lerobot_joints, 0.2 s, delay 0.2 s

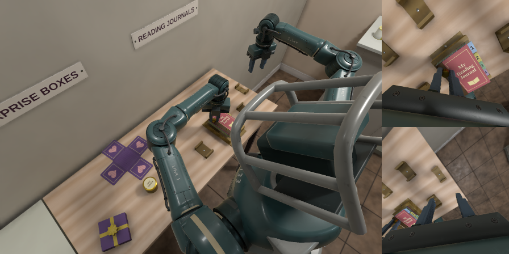R joints 117 64 -107 82 -80 99 -149, 478 -430 178, 0 -2 -100, -24 -97 2, 51. L joints 95 -11 -95 69 -83 85 -142, 427 -141 74, 0 -1 -100, -66 -75 1, 17. Torso joints 298. Base. Camera 33 274 822, 46 -34 -82, -60 -80 -1
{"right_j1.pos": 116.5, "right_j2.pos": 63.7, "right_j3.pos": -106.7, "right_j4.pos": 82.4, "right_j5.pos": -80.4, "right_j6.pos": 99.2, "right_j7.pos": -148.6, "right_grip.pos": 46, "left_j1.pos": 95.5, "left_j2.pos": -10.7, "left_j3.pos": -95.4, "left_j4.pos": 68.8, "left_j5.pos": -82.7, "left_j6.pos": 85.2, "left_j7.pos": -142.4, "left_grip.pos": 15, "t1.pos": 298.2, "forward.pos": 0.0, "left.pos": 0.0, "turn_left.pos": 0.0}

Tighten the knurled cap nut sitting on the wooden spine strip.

{"right_j1.pos": 116.7, "right_j2.pos": 63.6, "right_j3.pos": -106.6, "right_j4.pos": 82.3, "right_j5.pos": -80.3, "right_j6.pos": 99.4, "right_j7.pos": -148.7, "right_grip.pos": 46, "left_j1.pos": 97.8, "left_j2.pos": -11.4, "left_j3.pos": -98.2, "left_j4.pos": 68.3, "left_j5.pos": -79.5, "left_j6.pos": 83.7, "left_j7.pos": -103.6, "left_grip.pos": 29, "t1.pos": 296.5, "forward.pos": 0.0, "left.pos": 0.0, "turn_left.pos": 0.0}
